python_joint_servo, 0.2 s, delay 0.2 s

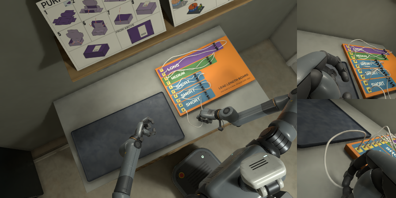R joints 12 80 -76 124 -18 -24 96, 349 -174 22, -8 22 -97, 95 32 -1, 0, tips 18 38 108, 24 51 110, 6 44 67, -13 40 59. L joints 57 79 -77 115 136 -23 13, 490 98 197, -38 -76 -53, -92 33 20, 9, tips 17 -28 107, 26 -64 109, 6 -43 74, -13 -41 66. Torso joints 759. Base. Camera 286 218 1508, 25 -14 -96, -63 -77 -5
right.servo_j([0.206, 1.392, -1.320, 2.165, -0.310, -0.426, 1.682])
right.gripper.move(0.000)
right.move_thumb(0.018, 0.038, 0.108)
right.move_index(0.024, 0.051, 0.110)
right.move_middle(0.006, 0.044, 0.067)
right.move_ring(-0.013, 0.040, 0.059)
left.servo_j([0.999, 1.377, -1.342, 2.005, 2.382, -0.401, 0.220])
left.gripper.move(0.009)
left.move_thumb(0.017, -0.028, 0.107)
left.move_index(0.026, -0.064, 0.109)
left.move_middle(0.006, -0.043, 0.074)
left.move_ring(-0.013, -0.041, 0.066)
torso.move(0.759)
base.move(0.000, 0.000, 0.000)

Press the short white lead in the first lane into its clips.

right.servo_j([0.164, 1.453, -1.275, 2.214, -0.313, -0.457, 1.739])
right.move_thumb(0.019, 0.047, 0.104)
right.move_index(0.023, 0.043, 0.104)
right.move_middle(0.006, 0.045, 0.063)
right.move_ring(-0.013, 0.041, 0.057)
left.servo_j([1.000, 1.378, -1.343, 2.007, 2.381, -0.399, 0.221])
left.gripper.move(0.010)
left.move_middle(0.006, -0.044, 0.074)
